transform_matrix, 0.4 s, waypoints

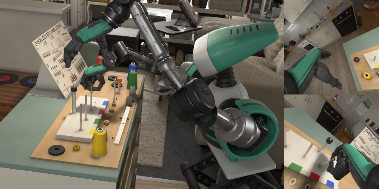R 563 -250 982, 6 -4 -100, 96 -27 7, 0, tips 18 36 105, 19 54 108, 6 45 62, -10 43 56, -22 42 51. L 582 121 1251, 0 0 -100, -100 0 0, 96, tips 15 12 123, 21 -106 124, 4 -106 125, -13 -107 122, -28 -104 102. Base. Camera 602 1126 1627, -17 -89 -43, -99 15 8
right matrix: 0.277 0.959 0.064 0.563 0.961 -0.275 -0.043 -0.250 -0.023 0.074 -0.997 0.982; gripper: 0.000; thumb: 0.018 0.036 0.105; index: 0.019 0.054 0.108; middle: 0.006 0.045 0.062; ring: -0.010 0.043 0.056; little: -0.022 0.042 0.051
left matrix: 0.001 -1.000 0.002 0.582 -1.000 -0.001 -0.003 0.121 0.003 -0.002 -1.000 1.251; gripper: 0.096; thumb: 0.015 0.012 0.123; index: 0.021 -0.106 0.124; middle: 0.004 -0.106 0.125; ring: -0.013 -0.107 0.122; little: -0.028 -0.104 0.102
base: 0.000 0.000 0.000

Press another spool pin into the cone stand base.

right matrix: 0.277 0.960 0.051 0.563 0.960 -0.275 -0.044 -0.250 -0.029 0.061 -0.998 0.970; thumb: 0.019 0.051 0.097; index: 0.022 0.041 0.099; middle: 0.006 0.045 0.063; little: -0.021 0.041 0.051
left matrix: 0.001 -1.000 -0.001 0.584 -1.000 -0.001 -0.001 0.120 0.001 0.001 -1.000 1.251
